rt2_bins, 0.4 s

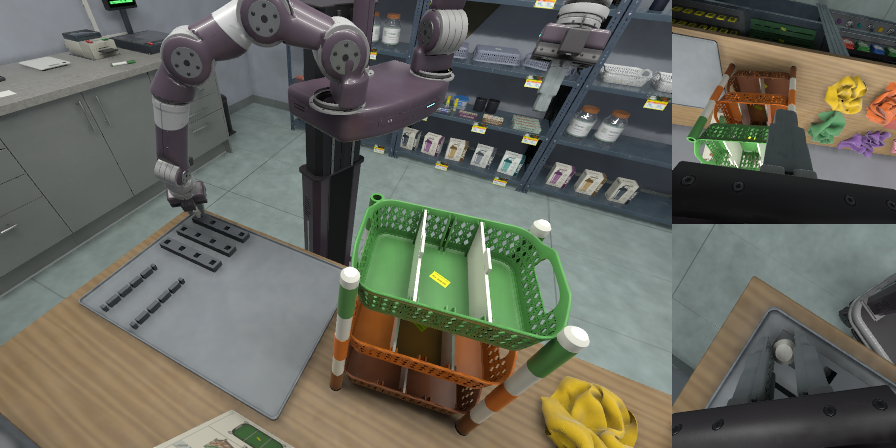R -240 -493 61, -41 18 -90, 42 91 -1, 23. L 414 -3 480, 13 -34 -93, 93 37 0, 0. Base. Camera 567 -671 680, -52 51 -68, 67 74 5

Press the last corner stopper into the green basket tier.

0 175 112 182 128 128 154 251 128 128 128 128 128 128 255 128 128 128
